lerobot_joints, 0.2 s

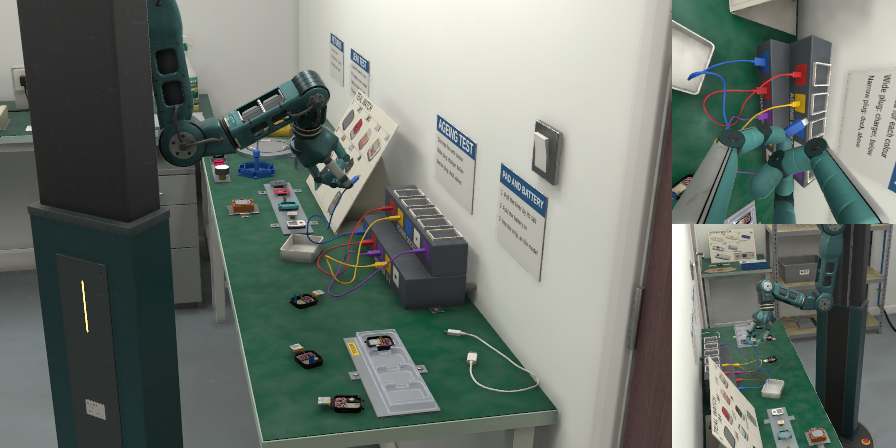R joints 51 -1 117 28 -113 30, 368 -247 201, 50 -39 -77, 7 -87 49, 8, tips 0 -7 147, -18 -11 98, -7 4 148. Torso joints 836. Base. Camera -1230 -1051 775, 83 43 -35, 46 -89 1
{"j1.pos": 50.9, "j2.pos": -0.8, "j3.pos": 117.2, "j4.pos": 27.7, "j5.pos": -112.9, "j6.pos": 30.4, "grip.pos": 5, "thumb_x.pos": 0.0, "thumb_y.pos": -7.5, "thumb_z.pos": 146.7, "index_x.pos": -18.4, "index_y.pos": -10.6, "index_z.pos": 98.5, "middle_x.pos": -6.6, "middle_y.pos": 3.8, "middle_z.pos": 147.7, "t1.pos": 835.6, "forward.pos": 0.0, "left.pos": 0.0, "turn_left.pos": 0.0}

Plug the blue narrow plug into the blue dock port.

{"j1.pos": 51.0, "j2.pos": 2.7, "j3.pos": 111.5, "j4.pos": 27.7, "j5.pos": -113.2, "j6.pos": 38.1, "grip.pos": 3, "thumb_x.pos": 0.0, "thumb_y.pos": 2.1, "thumb_z.pos": 140.0, "index_x.pos": -18.6, "index_y.pos": -10.8, "index_z.pos": 99.2, "middle_x.pos": 6.6, "middle_y.pos": -3.5, "middle_z.pos": 138.4, "t1.pos": 835.6, "forward.pos": 0.0, "left.pos": 0.0, "turn_left.pos": 0.0}
